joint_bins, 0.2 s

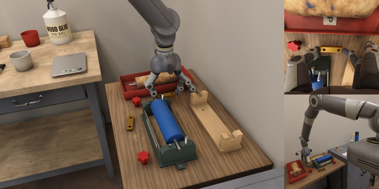R joints -26 63 -12 80 7 44 0, 666 198 47, 2 0 -100, 100 -8 2, 68, tips 0 -47 176, 30 109 169, 0 44 178, -30 107 170. Torso joints 942. Base. Camera 389 -478 564, 21 79 -58, 95 -30 -7

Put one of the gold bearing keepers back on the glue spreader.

127 113 126 137 124 135 126 89 128 128 128 128 130 127 128 128 128 128 124 130 128 128 128 128
